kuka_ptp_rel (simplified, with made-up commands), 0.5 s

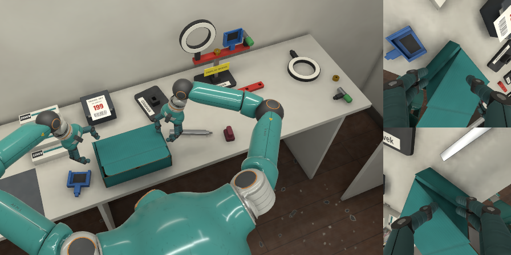R joints 75 59 -55 102 93 -79 -162, 483 -134 110, 1 33 -94, -79 -58 -21, 33, tips 0 -26 145, 12 25 147, -12 24 146. L joints 105 67 -94 99 -64 56 -5, 505 141 143, 5 -38 -93, 63 -71 32, 73, tips 0 45 146, 12 -44 147, -12 -45 147. Torso joints 464. Base. Camera -327 101 1307, 54 -23 -81, -39 -92 0

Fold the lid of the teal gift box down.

R: PTP_REL {A1 -0.01, A2 -0.05, A3 0.16, A4 -0.31, A5 0.41, A6 -0.07, A7 -0.24}
R: GRIP(30.5)
L: PTP_REL {A1 -4.02, A2 -2.73, A3 7.10, A4 -5.36, A5 3.70, A6 -1.68, A7 -32.56}
L: GRIP(85.1)
